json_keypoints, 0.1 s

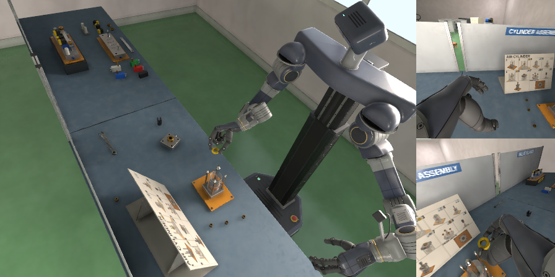R 498 -122 252, 61 35 -71, 51 -86 0, 11, tips 15 26 124, 15 67 125, 6 37 85, -10 38 59, -21 38 54. L 482 400 312, 11 -61 -79, -98 -18 0, 69, tips 15 -4 125, 24 -89 125, 6 -88 125, -10 -40 66, -21 -39 60. Base. Camera 999 371 1122, -44 -48 -76, -82 57 11
{"right": {"points": [425.2, -163.8, 337.4, 490.1, -108.2, 251.8, 505.7, -134.8, 251.9], "thumb": [15.1, 26.0, 124.2], "index": [15.1, 66.8, 125.1], "middle": [5.8, 36.8, 85.3], "ring": [-10.1, 38.2, 59.0], "little": [-21.1, 38.2, 54.0]}, "left": {"points": [468.9, 473.0, 406.5, 438.0, 392.4, 311.9, 525.7, 408.2, 311.9], "thumb": [15.4, -4.4, 124.6], "index": [23.9, -88.7, 125.4], "middle": [6.5, -88.4, 125.4], "ring": [-9.8, -39.9, 65.8], "little": [-21.0, -39.4, 59.8]}, "base": [0.0, 0.0, 0.000]}

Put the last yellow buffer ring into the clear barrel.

{"right": {"points": [446.4, -138.0, 325.4, 504.5, -75.5, 240.4, 517.4, -90.7, 240.4], "thumb": [15.5, 31.0, 123.1], "index": [15.6, 62.4, 124.5], "middle": [5.7, 37.2, 85.7], "ring": [-10.4, 38.1, 58.4], "little": [-20.5, 38.3, 54.2]}, "left": {"points": [468.8, 472.8, 406.7, 437.7, 392.3, 312.1, 525.8, 408.1, 312.1], "thumb": [15.3, -4.1, 124.6], "index": [23.9, -88.5, 125.4], "middle": [6.4, -88.4, 125.5], "ring": [-9.8, -39.8, 65.8], "little": [-21.6, -39.4, 59.0]}, "base": [0.1, -0.1, 0.000]}
